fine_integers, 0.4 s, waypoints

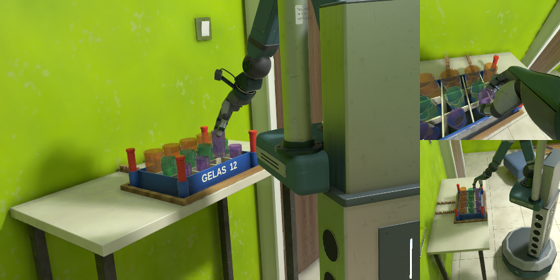R 414 220 139, -4 48 -88, 98 -16 -13, 35, tips 15 22 124, 21 72 125, 4 72 125. Base. Camera -848 504 411, 96 -19 -22, -22 -97 -8
41412,21972,13942,-20900,-17161,-3954,3522,1496,2173,12440,2122,7179,12534,414,7211,12516,0,0,0

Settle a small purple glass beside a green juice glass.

41391,21990,12037,-20887,-17171,-3959,2063,1601,3406,12210,2133,6347,12353,428,6825,12418,0,0,-5
